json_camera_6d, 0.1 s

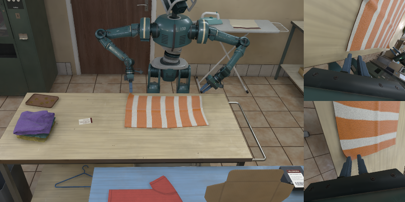R -153 -76 2002, 4 99 12, 13 12 -99, 18. L 382 -81 2042, -70 61 38, -71 -53 -46, 18. Base. Camera 2050, 3 -80 -59
{"right": {"position": [-0.153, -0.076, 2.002], "rotation": [0.991, -0.059, 0.119, 0.125, 0.117, -0.985], "gripper": 0.018}, "left": {"position": [0.382, -0.081, 2.042], "rotation": [0.080, 0.588, -0.805, -0.712, -0.532, -0.459], "gripper": 0.018}, "base": [0.000, 0.000, 0.000]}

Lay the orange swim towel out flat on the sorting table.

{"right": {"position": [-0.135, -0.093, 1.984], "rotation": [0.981, -0.112, 0.159, 0.181, 0.226, -0.957], "gripper": 0.018}, "left": {"position": [0.400, -0.093, 2.018], "rotation": [0.115, 0.578, -0.808, -0.750, -0.482, -0.453], "gripper": 0.018}, "base": [0.000, 0.000, 0.000]}
